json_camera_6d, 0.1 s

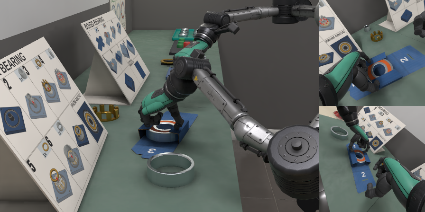R 86 -59 1177, -3 99 15, -86 6 -51, 29, tips 16 17 107, 16 78 107, 6 43 74, -10 40 66, -21 39 60. L 7 50 1048, 13 78 61, 93 11 -34, 43, tips 16 -8 118, 15 -88 119, 6 -44 75, -10 -40 66, -21 -39 60. Base. Camera 426, -1 -95 -32
{"right": {"position": [0.086, -0.059, 1.177], "rotation": [0.512, 0.146, -0.847, -0.859, 0.057, -0.509], "gripper": 0.029, "thumb": [0.016, 0.017, 0.107], "index": [0.016, 0.078, 0.107], "middle": [0.006, 0.043, 0.074], "ring": [-0.010, 0.040, 0.066], "little": [-0.021, 0.039, 0.060]}, "left": {"position": [0.007, 0.050, 1.048], "rotation": [0.333, -0.615, 0.715, 0.933, 0.107, -0.343], "gripper": 0.043, "thumb": [0.016, -0.008, 0.118], "index": [0.015, -0.088, 0.119], "middle": [0.006, -0.044, 0.075], "ring": [-0.010, -0.040, 0.066], "little": [-0.021, -0.039, 0.060]}, "base": [0.000, 0.000, 0.000]}

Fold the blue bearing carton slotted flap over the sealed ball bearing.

{"right": {"position": [0.080, -0.041, 1.192], "rotation": [0.680, 0.139, -0.720, -0.733, 0.107, -0.672], "gripper": 0.029, "thumb": [0.015, 0.017, 0.107], "index": [0.016, 0.078, 0.108], "middle": [0.006, 0.043, 0.074], "ring": [-0.010, 0.040, 0.066], "little": [-0.021, 0.039, 0.060]}, "left": {"position": [0.006, 0.058, 1.050], "rotation": [0.334, -0.612, 0.717, 0.933, 0.108, -0.342], "gripper": 0.042, "thumb": [0.011, -0.008, 0.119], "index": [0.015, -0.086, 0.119], "middle": [0.006, -0.043, 0.075], "ring": [-0.010, -0.041, 0.066], "little": [-0.021, -0.039, 0.060]}, "base": [0.000, 0.000, 0.000]}
